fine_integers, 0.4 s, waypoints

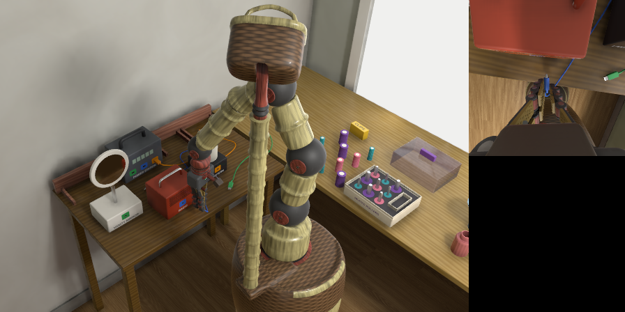R 352 129 848, 5 -2 -100, 31 -95 3, 10. Base. Camera -784 827 2221, 61 -45 -65, -58 -81 2
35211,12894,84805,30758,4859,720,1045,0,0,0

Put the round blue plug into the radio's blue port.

36077,15464,83532,31310,2939,-88,6,7,-19,2
